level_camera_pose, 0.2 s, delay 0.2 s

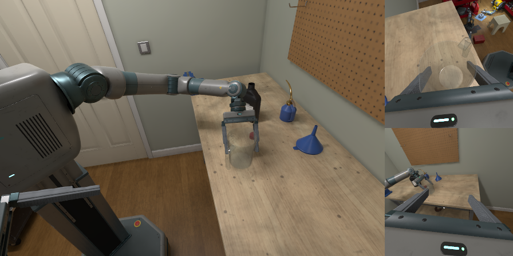R -201 328 159, 83 38 40, 30 29 -91, 128. L 145 616 603, 0 76 -64, -100 1 1, 115. Camera 718, -7 62 78, 99 11 0
R450582290583538540530529409128 L536654401500576436400501501115

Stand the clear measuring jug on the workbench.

R450582290584538540530529409128 L535660405499576436400500502111
